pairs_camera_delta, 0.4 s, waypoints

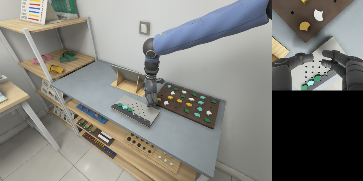R 81 72 824, 0 81 59, 22 57 -79, 22, tips 0 -23 159, 15 21 160, -15 21 160. Camera 630, 0 -78 -62

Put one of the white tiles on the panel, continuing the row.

position x=+86 y=-14 z=+21 rotation rx=+0.1 ry=-25.8 rz=-20.7 grip=+1 index index_x=+0 index_y=+0 index_z=+0 middle middle_x=+0 middle_y=+0 middle_z=+0
